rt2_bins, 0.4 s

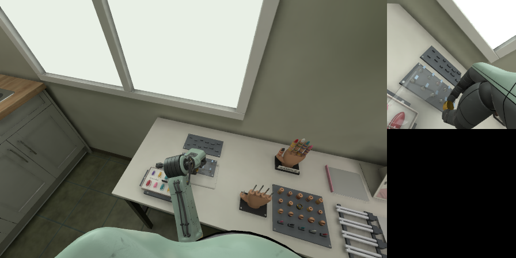R 407 314 97, 10 -15 -98, 94 33 5, 7, tips 19 37 148, 21 73 150, 8 54 76, -14 52 67. Base. Head 41 49. Camera 89 52 847, 50 44 -75, 66 -75 0

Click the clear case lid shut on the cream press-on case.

0 68 171 128 126 128 129 255 128 128 128 128 128 128 128 128 128 128 128 128 128 128 128 128 128
